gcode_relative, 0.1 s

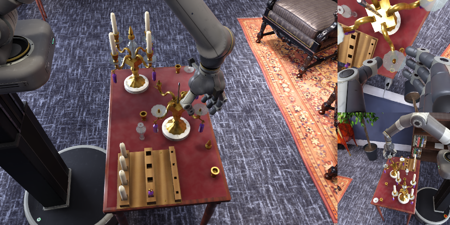R 645 -154 238, -2 3 -100, 96 27 -1, 52, tips 0 -37 175, 30 33 177, 0 38 179, -30 33 177. Base. Camera 421 -699 917, 12 62 -78, 98 -17 2

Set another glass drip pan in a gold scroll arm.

G91 G1 X0.1 Y0.2 Z-1.9 A0.0 B0.0 C0.0 S37.5
